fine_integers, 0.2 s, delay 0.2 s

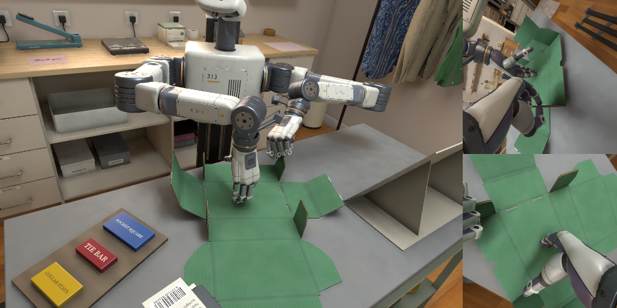R 513 5 51, -55 -30 -78, 68 39 -63, 96, tips 16 -12 123, 21 101 125, 4 103 125, -13 107 121, -28 104 102. L 439 153 61, 29 18 -94, -53 85 0, 0, tips 15 -36 106, 19 -53 107, 6 -44 64, -10 -41 57, -21 -41 52. Base. Camera 1174 -130 562, -83 15 -54, 11 99 10
51282,525,5066,-13462,-23099,8013,9600,1561,-1228,12303,2073,10119,12520,386,10316,12549,-1264,10737,12112,-2759,10388,10246,43852,15331,6117,-7770,26894,1317,0,1502,-3647,10567,1950,-5257,10689,628,-4414,6370,-983,-4107,5679,-2135,-4086,5171,0,0,0

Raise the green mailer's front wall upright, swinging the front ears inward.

51202,315,3596,-13139,-22732,8507,9600,1558,-1230,12324,2073,10477,12468,483,12860,11904,-1240,11149,11980,-2769,10500,10214,48808,15357,6580,-7853,26882,1384,0,2075,-5534,9366,2319,-3632,9485,628,-4461,6294,-1024,-4239,5605,-2147,-4211,5057,-2,3,-1
